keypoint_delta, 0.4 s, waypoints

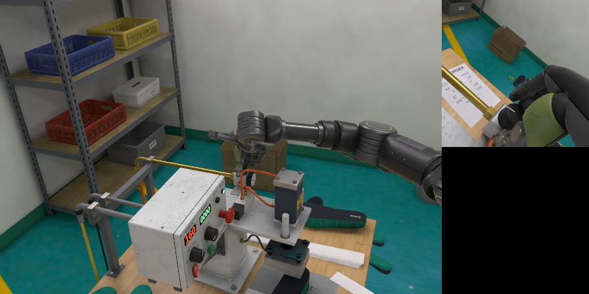R 23 613 999, -20 98 5, 25 1 97, 44, tips 16 20 113, 25 80 114, 6 80 115, -11 81 112, -28 80 98. Camera 1639, -3 48 88, 100 6 0

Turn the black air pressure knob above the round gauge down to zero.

R494499490492500545527499500t500505500i500495500m500495500r500496500l500496501
